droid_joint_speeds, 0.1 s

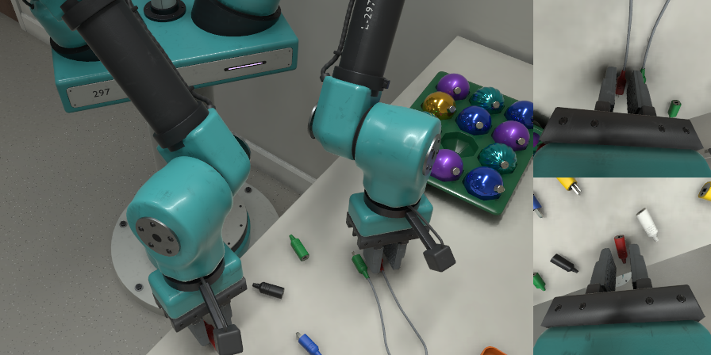R joints -14 53 97 -38 31 28, 704 -88 39, 17 5 -98, 30 -95 0, 22. L joints -8 48 106 -49 27 46, 674 165 26, 16 -2 -99, -8 -100 1, 19. Camera 1019 -126 656, -63 22 -75, 31 95 1

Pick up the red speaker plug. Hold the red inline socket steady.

[0.05, 0.10, 0.05, -0.18, -0.13, 0.16, 0.76, 0.00, 0.05, 0.00, -0.08, -0.03, 0.08, 0.94]
